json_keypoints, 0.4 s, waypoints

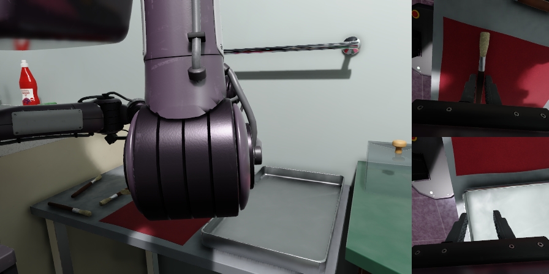R 323 -151 832, 0 0 -100, 100 -3 0, 46. L 366 81 777, -1 -1 -100, 99 11 -1, 15. Base. Camera -218 -392 1104, 86 44 -25, 44 -90 -4
{"right": {"points": [322.9, -150.9, 952.1, 290.3, -149.7, 832.1, 355.9, -151.7, 832.2]}, "left": {"points": [367.0, 81.6, 896.6, 383.8, 83.0, 776.5, 349.0, 79.0, 776.7]}, "base": [0.0, 0.0, 0.000]}

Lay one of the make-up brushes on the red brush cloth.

{"right": {"points": [322.9, -150.8, 952.1, 290.2, -149.6, 832.1, 355.8, -151.7, 832.1]}, "left": {"points": [362.5, 53.5, 883.1, 377.2, 53.1, 763.1, 347.0, 52.8, 763.2]}, "base": [-0.2, -0.1, 0.000]}
